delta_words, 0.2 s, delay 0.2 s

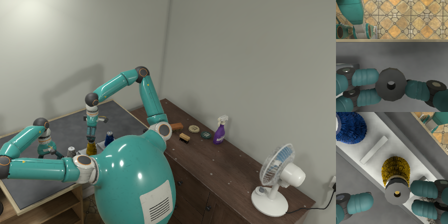R -280 1153 1414, 0 100 1, 0 1 -100, 38, tips 0 -28 129, 12 26 130, -12 28 130. L -444 1208 1200, 20 95 -23, -78 1 -63, 23, tips 0 21 129, 12 -21 130, -12 -18 130. Base. Camera 1323, 6 56 83, 99 -11 0

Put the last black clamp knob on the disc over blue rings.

R right 63 up 6 away 63 ccw 35 open 5t500497500i500503500m500502500 L right 28 up 47 away 70 cw 10 close 15t500497499i500505498m500501500 B500500500
